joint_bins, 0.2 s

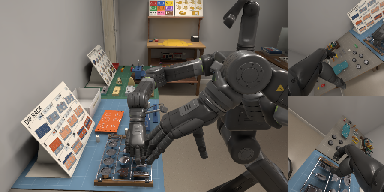R joints 78 2 -85 82 83 -56 -13, 399 189 113, 0 0 -100, 0 100 0, 27, tips 15 25 124, 24 67 125, 6 68 125, -10 40 66, -21 39 59. L joints 64 113 -34 116 106 -75 12, 305 473 370, 0 0 -100, -100 0 0, 96, tips 15 12 123, 21 -106 124, 4 -106 125, -13 -107 122, -28 -104 102. Torso joints 300. Base. Camera 365 869 687, 3 -91 -42, -100 -3 0

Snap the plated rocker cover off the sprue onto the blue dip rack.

124 129 126 127 125 131 126 74 128 125 129 128 130 129 128 129 129 128 128 128 128 128 128 128 128 128 128 128 128 128 255 128 128 128 128 128 128 128 128 128 128 128 128 128 128 128 128 128 128 128
